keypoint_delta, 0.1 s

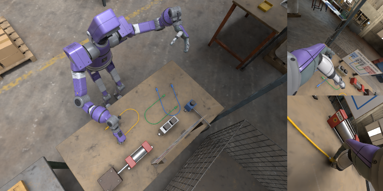R -101 1386 205, -22 94 -26, 76 0 -66, 2, tips 15 34 124, 16 58 126, 6 44 71, -10 40 63. L 294 890 745, -30 45 -84, -93 -33 16, 96, tips 15 12 123, 21 -106 124, 4 -106 125, -13 -107 122. Base. Camera 1404, 6 92 40, 100 -6 0

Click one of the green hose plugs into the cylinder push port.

R473487487502500498495500503t502515495i502485494m500500498r500500497 L499500500 B500500500
